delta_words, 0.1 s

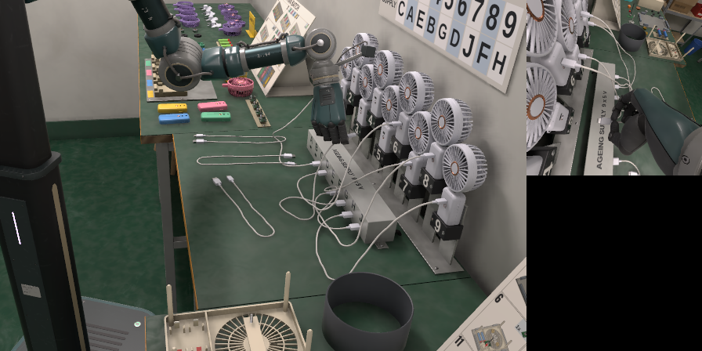R 211 541 1096, 35 92 20, -14 26 -96, 0, tips 15 38 107, 21 51 108, 6 44 70, -10 41 62, -21 39 56. Base. Camera 1470, 2 51 86, 100 -4 0

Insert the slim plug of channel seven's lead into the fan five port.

R left 38 down 8 near 1 tipnear 1 ccw 9 open 1t503509495i500492495m500500500r500500499l501500499 B500500500
